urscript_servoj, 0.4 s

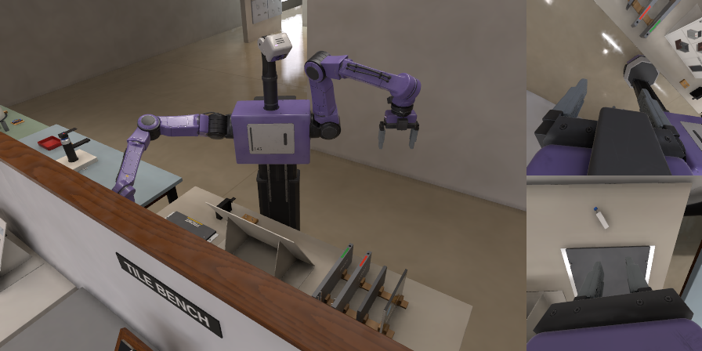R joints 132 73 27 85 77 81 2, 479 -545 161, 2 -6 -100, -36 -93 4, 40. L joints 169 -14 -53 102 48 -100 -23, 345 465 497, 0 0 -100, 0 -100 0, 94. Torso joints 802. Base. Camera 1505 156 1157, -82 -12 -56, -10 99 -6
servoj([2.2983, 1.2806, 0.4726, 1.4812, 1.3501, 1.4067, 0.0360]) # right
rq_move(145) # right
servoj([2.9555, -0.2456, -0.9188, 1.7726, 0.8387, -1.7501, -0.4038]) # left
rq_move(0) # left
set_torso([0.802])
set_base([0.000, 0.000, 0.0000])

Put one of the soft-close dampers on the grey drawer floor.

servoj([1.7758, 1.0310, 0.6656, 1.0777, 1.7396, 1.0970, -0.4163]) # right
servoj([2.9558, -0.2449, -0.9193, 1.7721, 0.8386, -1.7517, -0.4035]) # left
set_base([0.000, 0.000, 0.0006])
